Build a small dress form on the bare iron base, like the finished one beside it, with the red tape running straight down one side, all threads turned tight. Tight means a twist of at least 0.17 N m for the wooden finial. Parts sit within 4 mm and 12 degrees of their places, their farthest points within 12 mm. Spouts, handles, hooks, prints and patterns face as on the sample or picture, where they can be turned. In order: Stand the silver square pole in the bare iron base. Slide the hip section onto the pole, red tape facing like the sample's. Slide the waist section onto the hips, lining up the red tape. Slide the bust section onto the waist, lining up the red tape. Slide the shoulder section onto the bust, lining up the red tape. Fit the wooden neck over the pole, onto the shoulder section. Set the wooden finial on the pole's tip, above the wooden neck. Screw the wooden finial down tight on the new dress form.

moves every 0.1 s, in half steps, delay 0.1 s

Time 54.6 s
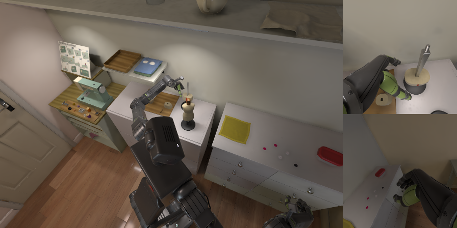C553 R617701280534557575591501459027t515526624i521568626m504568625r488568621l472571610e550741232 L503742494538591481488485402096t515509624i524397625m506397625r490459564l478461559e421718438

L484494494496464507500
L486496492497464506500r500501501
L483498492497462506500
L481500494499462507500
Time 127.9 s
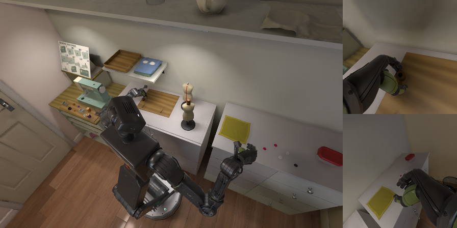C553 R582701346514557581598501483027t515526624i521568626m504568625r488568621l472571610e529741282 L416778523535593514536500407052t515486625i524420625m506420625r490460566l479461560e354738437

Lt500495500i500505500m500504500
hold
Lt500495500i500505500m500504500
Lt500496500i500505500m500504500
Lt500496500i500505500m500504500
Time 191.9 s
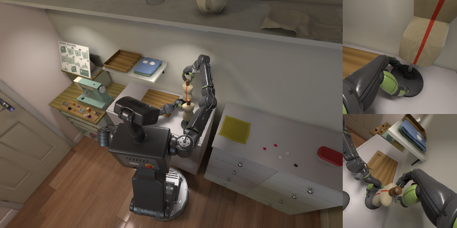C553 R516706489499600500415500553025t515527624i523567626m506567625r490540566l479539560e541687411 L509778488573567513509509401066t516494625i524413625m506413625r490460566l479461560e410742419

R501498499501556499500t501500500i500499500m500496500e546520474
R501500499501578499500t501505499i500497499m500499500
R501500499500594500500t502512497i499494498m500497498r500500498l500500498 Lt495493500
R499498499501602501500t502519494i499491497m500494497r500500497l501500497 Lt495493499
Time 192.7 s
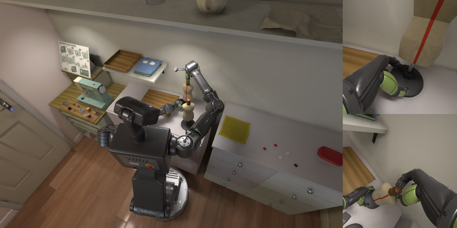C553 R516706489500600500521500598019t514530624i524565625m506564625r490540562l479539556e548689407 L509778488573567513509509401066t516494624i524413625m506413625r490460566l479461560e410742419

R500496500500596500500r500500497l500500498
R500496500500560500500
R499496499500524500500r500501498l500501498
hold
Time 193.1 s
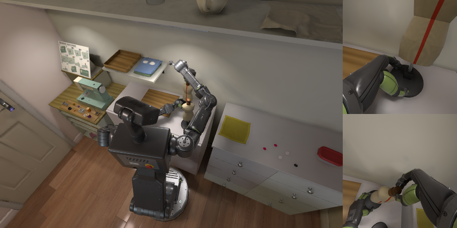C553 R516706489499600500568500573019t514530624i524565625m506564625r490540559l479540554e540686412 L509778488573567513509509401067t516494624i524413625m506413625r490460566l479461560e410742419

hold
Rr499501498l500501499 Lt494492500
hold
hold
R499496499t503518494r500502499l500501499
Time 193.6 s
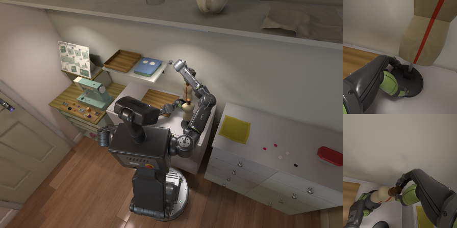C553 R516705489499600500570500571019t514530624i524565625m506564625r490542556l478542551e540686412 L509778488573567513509509401066t516494624i524413625m506413625r490460566l479461560e410742419

Lt494492500
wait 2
R500498500500484500500t502509498i499495499m500496499
R500498500500464500500t499500500i500499500m500499500 Lm497505500
R501498499500432500500t500498500i500502500m500502500
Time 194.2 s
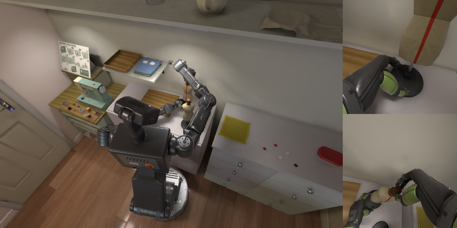C553 R516705489499600500567500575020t515530624i524565626m506564625r490543556l478542551e540686412 L509778488573567513509509401066t516494624i524413625m506413625r490460566l479461560e410742419

R501498499499404501500t500496500i500504500m500504500
R503500500499390501500
R503500500500388500500m500502500r500499501l500500501e532512477
R501502501501390501500m500501500r500499502l500499501 Lt495492500m498505500
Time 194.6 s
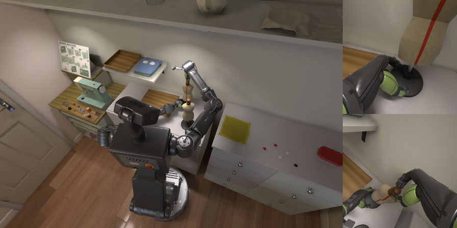C553 R516705489500600499509501600027t515526624i524569626m506568625r490543556l478542551e549690406 L509778488573567513509510401066t515494624i524413625m506412625r490460566l479461560e410742419

R499498501500396503500t500499500r500498506l500498503 L496520499
R499500501499404501500m500501500r500499504l501498506 Lm499505501
R499498501500412500500r500497504l501499503
R500498500501422501500r500499505l500500502 Lt494493500
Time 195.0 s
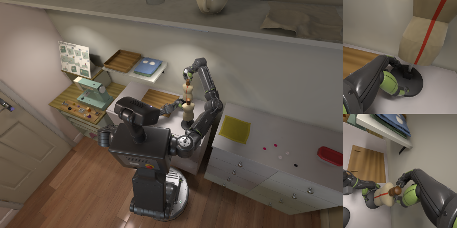C553 R516705489500600499438500578029t515525624i524569626m506569625r490541560l478540554e548690407 L509778488573567513509510401066t516493625i524413625m506412625r490460566l479461560e410742419

R499498499501452501500l500500502 Lm498506500
Rr500501503 Lt494494500
hold
Rl501500501 Lt494495499
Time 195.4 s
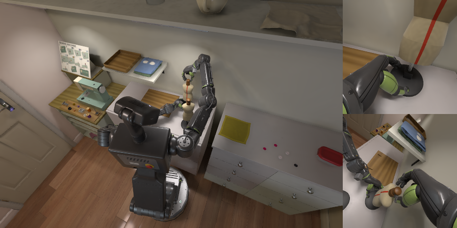C553 R516705489499600500413499550030t515525624i524569626m506569625r490540565l478540558e540686412 L509778488573567513509510401065t516492625i524413625m506412626r490460566l479461560e410742419

R499500499 Lt494496499m498507499
hold
Rl500499501 L491518498497498503500
L491518498t493497499
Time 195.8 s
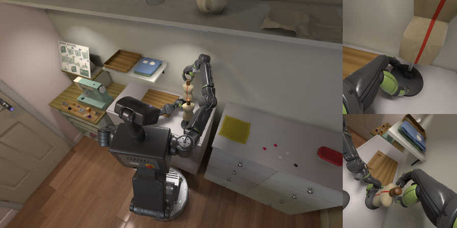C553 R517705489499600500414499551030t515525624i524569626m506569625r490540566l479540559e541686411 L510779488573567513509510401066t516493625i524413625m507412625r490460566l479461560e411742419

Lm498508499
hold
Lm498508500
Lt493496500
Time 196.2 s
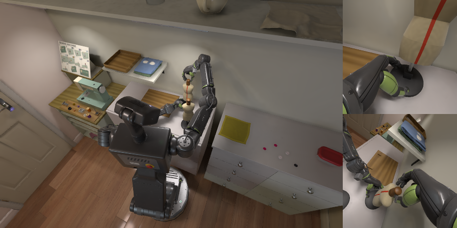C553 R517705489499600500414499551030t515525624i524569626m506569625r490540566l479539559e541686411 L510779488573567513509510401066t516494624i524413625m507412625r490460566l479461560e411742418

hold
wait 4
Lm497507500
Lt493495500
hold
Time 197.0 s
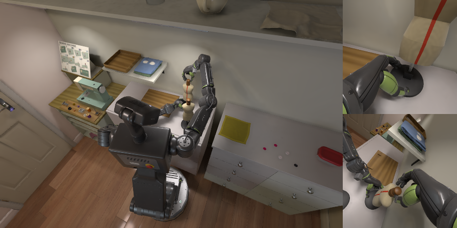C553 R517705489499600500414499551030t515525624i524569626m506569625r490540566l479539559e541686411 L510778488573567513509510401066t516494625i524413625m506413625r490460566l479461560e411742418

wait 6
Lt492495499
hold
Lm498507499
hold
hold
hold
hold
hold
R500500500500504500500t500505500i500493499m500495500
R499500501500512500500
